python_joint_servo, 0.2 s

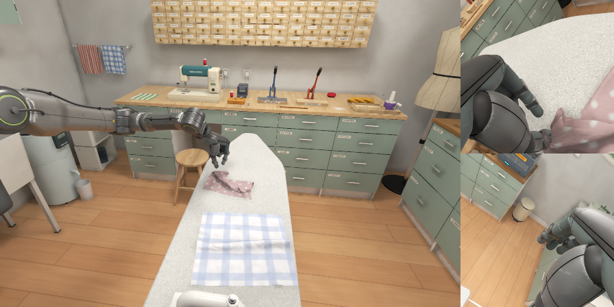R joints 121 7 36 13 -115 27, 709 45 1567, 0 0 -100, 100 0 0, 114, tips 18 -13 147, 25 124 148, 5 125 149, -15 125 145, -33 123 122. L joints 5 66 106 33 -87 68, 531 679 946, 0 0 -100, -58 -82 0, 9, tips 18 -36 148, 19 -74 149, 7 -52 88, -12 -48 78, -26 -47 71. Torso joints 772. Camera 686 -169 1469, -11 87 -48, 99 14 1
right.servo_j([2.109, 0.118, 0.622, 0.234, -2.010, 0.470])
right.gripper.move(0.114)
right.move_thumb(0.018, -0.013, 0.147)
right.move_index(0.025, 0.124, 0.148)
right.move_middle(0.005, 0.125, 0.149)
right.move_ring(-0.015, 0.125, 0.145)
right.move_little(-0.033, 0.123, 0.122)
left.servo_j([0.084, 1.145, 1.849, 0.570, -1.526, 1.193])
left.gripper.move(0.009)
left.move_thumb(0.018, -0.036, 0.148)
left.move_index(0.019, -0.074, 0.149)
left.move_middle(0.007, -0.052, 0.088)
left.move_ring(-0.012, -0.048, 0.078)
left.move_little(-0.026, -0.047, 0.071)
torso.move(0.772)

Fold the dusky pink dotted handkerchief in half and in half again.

left.servo_j([0.059, 1.173, 1.840, 0.631, -1.411, 1.078])
left.gripper.move(0.004)
left.move_thumb(0.018, -0.040, 0.148)
left.move_index(0.019, -0.071, 0.149)
left.move_middle(0.007, -0.052, 0.089)
left.move_little(-0.025, -0.047, 0.071)
